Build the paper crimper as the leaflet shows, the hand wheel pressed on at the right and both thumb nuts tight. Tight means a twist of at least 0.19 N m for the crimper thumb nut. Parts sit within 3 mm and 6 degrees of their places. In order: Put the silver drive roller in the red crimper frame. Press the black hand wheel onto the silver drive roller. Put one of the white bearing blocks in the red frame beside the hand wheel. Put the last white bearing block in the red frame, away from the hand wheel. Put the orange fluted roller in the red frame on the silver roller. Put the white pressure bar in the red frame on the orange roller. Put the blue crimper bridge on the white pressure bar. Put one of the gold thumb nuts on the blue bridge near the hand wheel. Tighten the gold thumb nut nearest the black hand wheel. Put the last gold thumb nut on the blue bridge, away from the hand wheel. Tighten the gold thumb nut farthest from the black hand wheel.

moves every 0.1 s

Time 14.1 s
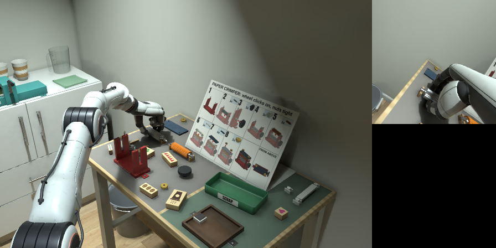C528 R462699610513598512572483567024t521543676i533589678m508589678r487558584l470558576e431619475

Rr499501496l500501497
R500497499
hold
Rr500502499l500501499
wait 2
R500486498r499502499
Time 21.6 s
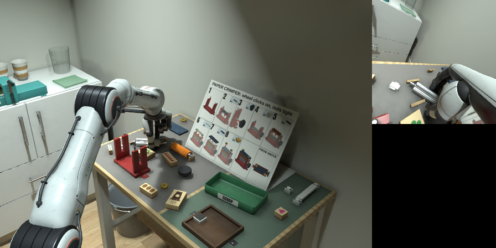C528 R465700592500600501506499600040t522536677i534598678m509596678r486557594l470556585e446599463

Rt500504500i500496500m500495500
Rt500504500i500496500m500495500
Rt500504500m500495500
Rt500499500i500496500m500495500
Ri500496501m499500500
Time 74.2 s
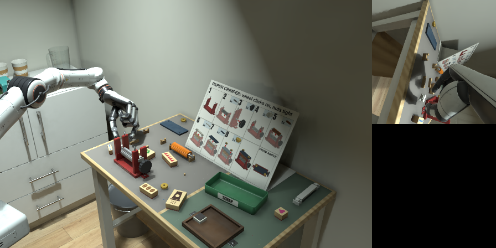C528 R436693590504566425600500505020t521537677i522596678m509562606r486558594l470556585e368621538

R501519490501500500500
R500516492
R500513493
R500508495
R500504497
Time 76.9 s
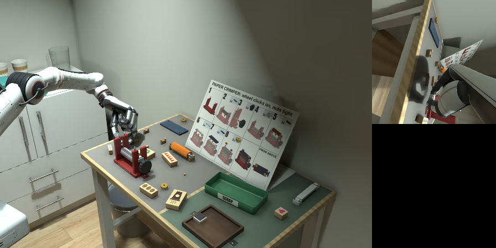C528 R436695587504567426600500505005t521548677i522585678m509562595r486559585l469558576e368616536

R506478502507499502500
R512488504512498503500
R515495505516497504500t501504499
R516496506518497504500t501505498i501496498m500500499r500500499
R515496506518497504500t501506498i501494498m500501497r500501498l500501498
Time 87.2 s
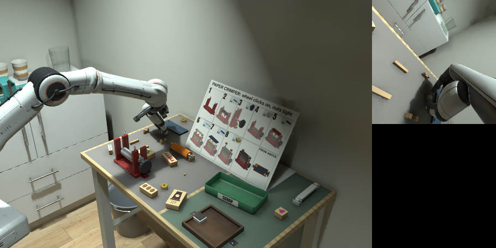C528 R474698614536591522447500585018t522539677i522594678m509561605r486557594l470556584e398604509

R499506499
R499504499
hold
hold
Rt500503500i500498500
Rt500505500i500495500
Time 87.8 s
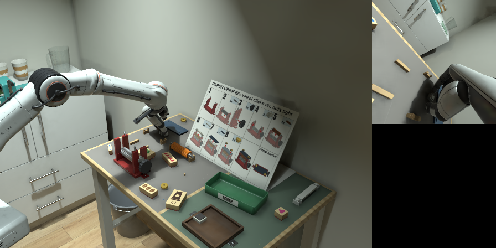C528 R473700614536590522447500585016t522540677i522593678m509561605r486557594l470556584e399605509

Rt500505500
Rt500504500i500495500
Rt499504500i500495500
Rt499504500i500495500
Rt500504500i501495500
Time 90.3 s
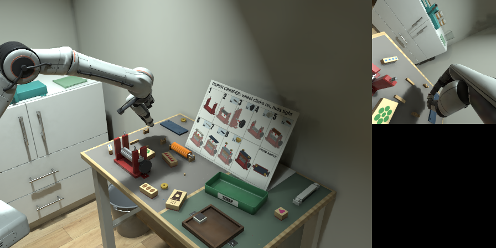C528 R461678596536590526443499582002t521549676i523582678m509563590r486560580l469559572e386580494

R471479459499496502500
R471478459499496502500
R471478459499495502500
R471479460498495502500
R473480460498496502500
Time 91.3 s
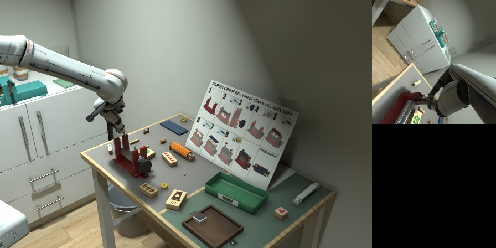C528 R437668562530590530434498575003t522549676i523582678m509564589r485561579l469560572e364563472

R500508500
hold
hold
hold
R500500500500499500500
R500501500500497499500
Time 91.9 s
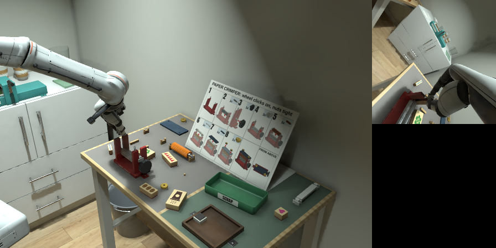C528 R437670562530591529433498574003t522549676i523582678m509564589r485561579l469560572e365564473

R500503499500497499500
R500504499501498500500
R500507499
R499510499
R499514500t500511497
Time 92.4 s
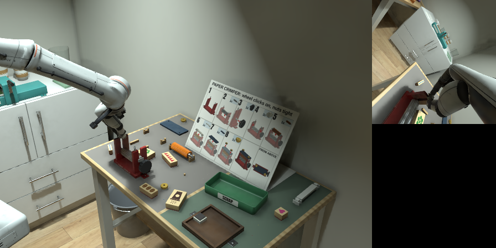C528 R437674562529590531431498572003t522549676i523582678m509564589r485561579l469560572e367564474

R499518500
R500519499
R499517499
R499511499
R499507499
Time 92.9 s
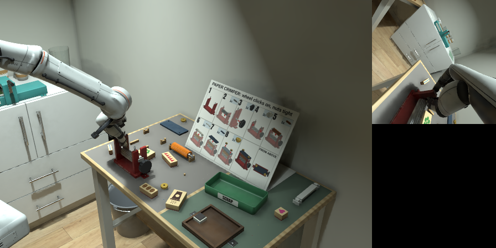C528 R437683562529590531431498572003t521549676i523582678m509564589r485561579l469560572e371566477

hold
hold
R500499500
hold
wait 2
R499499500
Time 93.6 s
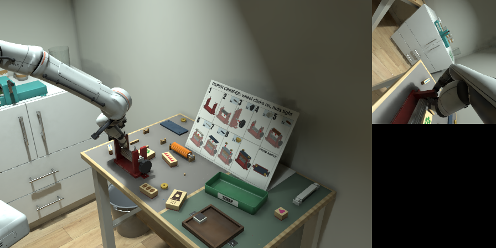C528 R437683562529590531431498572003t521549676i523582678m509564589r485561579l469560572e372566477

hold
hold
Rt501508498i501492498
Rt500503499i500497499
Rt500499500i500501500
Rt500499500i500501500
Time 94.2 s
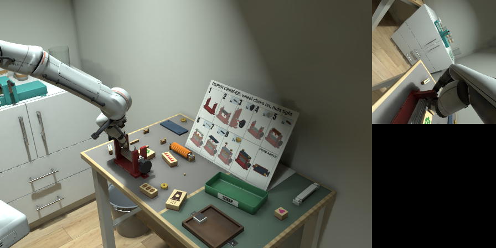C528 R437683563529590531431498572005t521547677i522583679m509564589r485561579l469560572e371566477

Rt500498500i500502500
Rt500498500i500503500
Rt500497500i499504500
hold
Rt500499500i499503500m500500503r500499502l500499502
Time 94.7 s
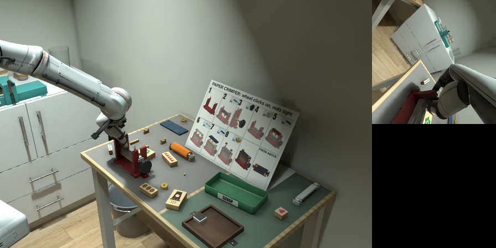C528 R437683563529590531431498572010t521544677i522587679m509564589r485561579l469560572e371566477

Rt500501500i500501500m500498510r500497509l501497508
R499497499t500501500m500498507r500498507l501498506
R499488499m499499510r500499504l501498508
R499477499m499500508r500498505l501499506
R500468500m500500507l501498504
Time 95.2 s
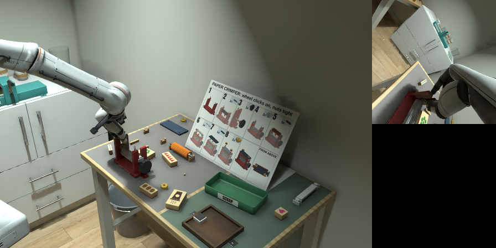C528 R437678562529590531431498572009t521545677i522589679m509562602r486558588l469556582e369565475

R500465500r500499504l501500502
R499469499m500500502r500500503l501500501
R499476499
R500487500r500501502
hold
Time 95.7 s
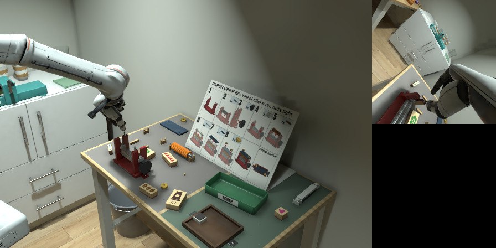C528 R437664563530590531431498572009t521545677i522588679m509562606r486557594l470555584e364563472

hold
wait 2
Rt500494502i500509502m500500506
Rt500476503i501526503m499503527
Rt500457502i504542502m497532558
Rt501453498i507539499m496574562
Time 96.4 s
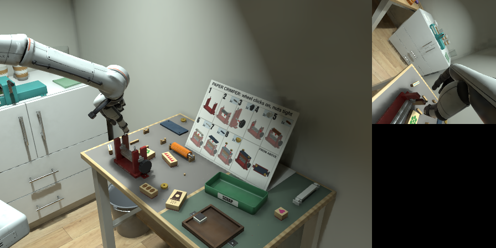C528 R437665563529590531431498572049t521521680i523616682m507567639r486557594l470555584e364563472

Rt501464495i508532495m501579539
R499499499t500481496i508518496m503546513
Rm503521500
hold
Rt500499500
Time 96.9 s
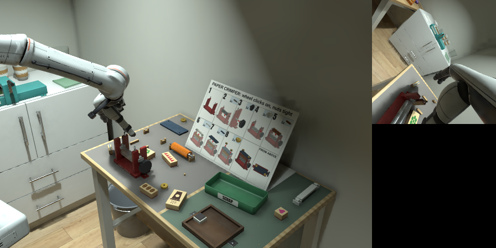C528 R437665563529590531431498572136t521485675i534648677m508647678r486557594l470555584e364563472

hold
R500499499t500506501i500496501m500498500
R504500500500503501500t500512501i500490501m500493500
R510502502500508502500t500515501i500486501m500488500
R516504503500513504500i500489500m500488500
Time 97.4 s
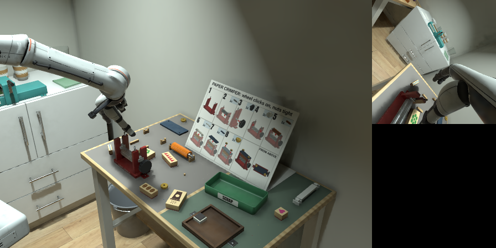C528 R439665563530591529435497576124t521494676i534637678m508642678r486557594l470555584e365563473

R521504504500516505500i500489500m500488500
R523505504500518505500i500490500m500488500
R523505504500518505500t500501498i500489500m500488500
R523505504501518505500t500508500i500489500m501488500
R523505504501518504500t500512500i500489500m501488500
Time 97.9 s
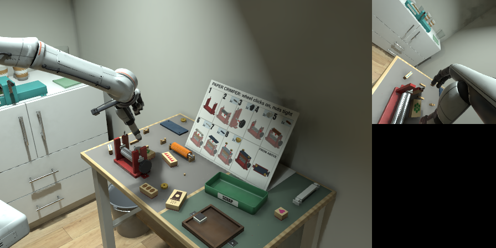C528 R451669565527594519463492592096t521504677i534620678m509622678r486557594l470555584e370566476

R524504504500519504500t500512500i500489500m500488500
R524504504500518504500t500510500i500488500m500488500
R524504505501518504500t500511500i500488500m500488500
R523505504501518504500t500511500i500489500m500488500
R524504504500519504500t500510500m500495500
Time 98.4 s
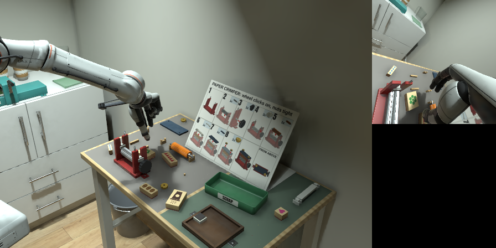C528 R463671567523597511494490599062t521520677i534603678m509604678r486557594l470555584e376569479

R524505504500519504500t500510500m500496500
R524504505500518504500t500505500m500499500
R523505504500518504500t500505499i500496499m500494499r500500499l500500499
R524504504500518504500t500501500i500499500m500499500r499500500l500500501
R524504504501518504500t500501500r500500501l500500501
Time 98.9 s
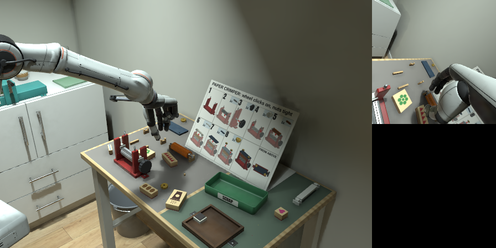C528 R476675569515599504529492595043t522532676i534596678m509596677r486557593l470555584e382573484

R524504504500519504500t501512498i499496499m500496499r500500498l500500498
R524505504500519504500t500501500i500501500m500501500r501500500l501500500
R524504505500518504500t500501500
R524505504500518504500t499497501m500503501r500500501
R522509503500517503500
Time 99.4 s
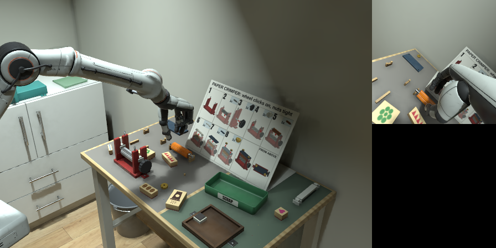C528 R490678572504600500563497578041t522535676i534597678m509598678r486557594l470555585e389580489

R519514503500515503500
R512518502500509502500
R504519501
R500515499500501499500
R499508499
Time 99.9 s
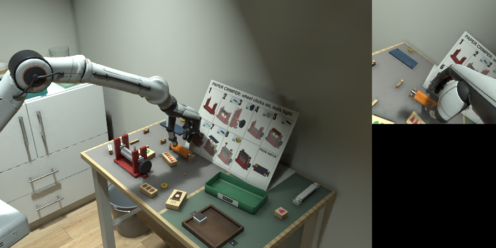C528 R496687573500600500574500568041t521535676i534597678m509598678r486557594l470555585e394586493

R499503499
hold
hold
hold
R500508500499500499500
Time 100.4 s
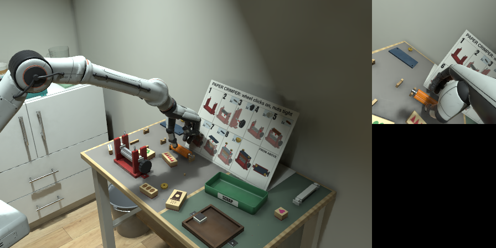C528 R496689573500600500574500568041t521535676i534597678m509598678r486557594l470555585e394586493

R500517500
R499520500
R499515499
R499510499
R499507499
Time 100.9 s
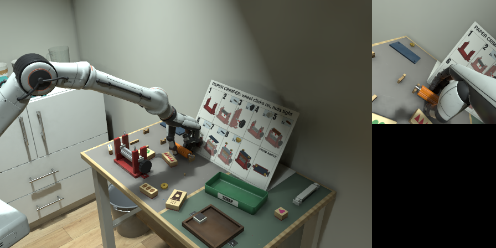C528 R496698573501600499574500568041t521535676i534597678m509598678r486557594l470555585e396589495

hold
hold
hold
Rt500505500i500494500m500495500
hold
Rt500505500i500494500m500495500
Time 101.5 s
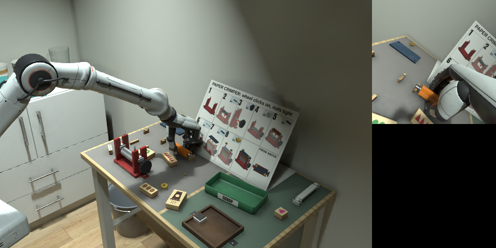C528 R496698573501600499574500568035t521538677i534594678m509595678r486557594l470555585e396589495

Rt500504500i500494500m500495500
Rt500504500i500499500m500495500
Rt500499500m500498500
Rt501512497i499492498m500494498r500500498l500500498
Rt502526492i498485496m499488495r500500496l500500496
Rt503536487i497481493m499483492r500500496l501500496
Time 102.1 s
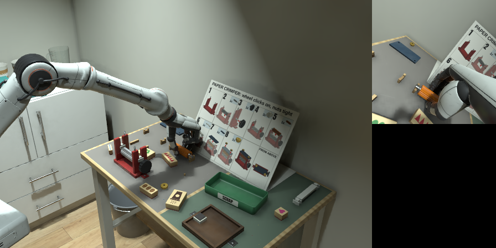C528 R496698573501600499574500568026t522542676i534590678m509590678r486557592l470555583e396589495

Rr500500496l501501496
Ri497480493m499483492r500500496l501501496
R499492500m499483493r500500496
R499481500r500501496l500501497
R496471498r500501496l500501497
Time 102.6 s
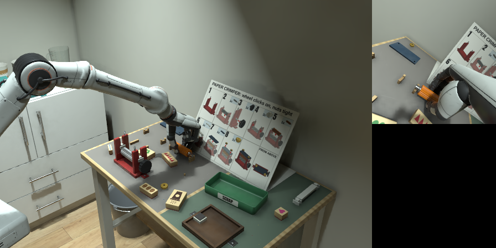C528 R496695573501600499574500568025t521543676i534589678m509589678r486557585l470557577e396588495

R491468495
R480470491i497481494r499501497l500501497
R467473486
R458476482r499502498l500501498
R456478480
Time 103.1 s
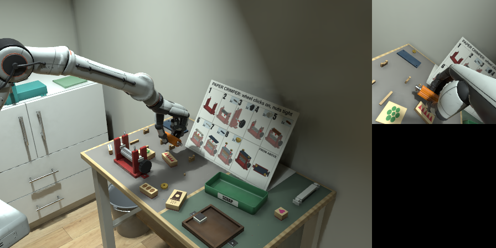C528 R483680567502600500574499567025t521543676i534589678m509589678r486558581l469559573e383575487

R455478480
R454478480r500502499l500501499
R455478481
R455478480
R459484482
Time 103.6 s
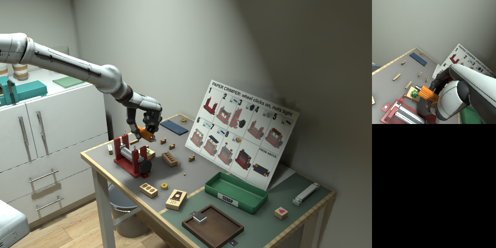C528 R459669557502600500574498567025t521543676i534589678m509589678r486561580l469560572e361562473

R465493484
R476503489
R488511495
R497514499
R500511500t505535488
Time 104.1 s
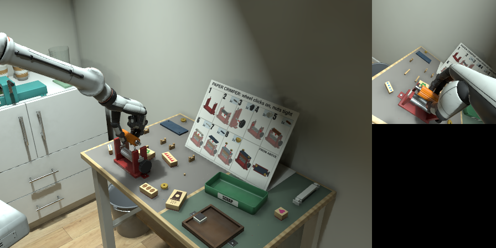C528 R448671552501600499574499568025t521543676i534589678m509589678r486561580l469560572e354560469

R500505499
hold
hold
hold
R500501500
R500505500501501501500
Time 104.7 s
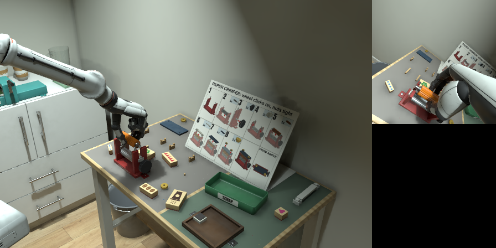C528 R448673552501600499574500568025t521543676i534589678m509589678r486561580l469560572e355561469

R499509499
R499511499
R500514499
R499516499
R499512499
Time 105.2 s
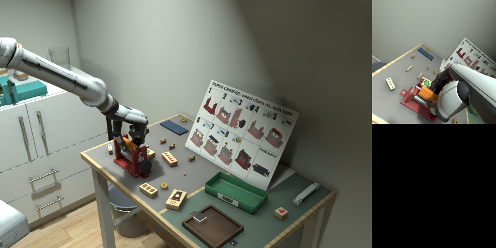C528 R448680552500600500574500567025t521543676i534589678m509589678r486561580l469560572e358561472

R499507499
R500502500
hold
hold
hold
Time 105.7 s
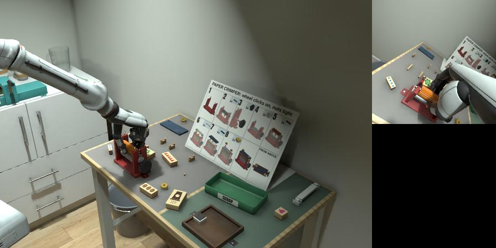C528 R448683552500600500574500567025t521543676i534589678m509589678r486561580l469560572e359562472

R499499499t502518495i498490497m499491497
Rt500501500i500499500m500499500
Rt500499500i500501500m500501500
Rt500499500i500502500m500502500
Rt500499500i500502500m500502500
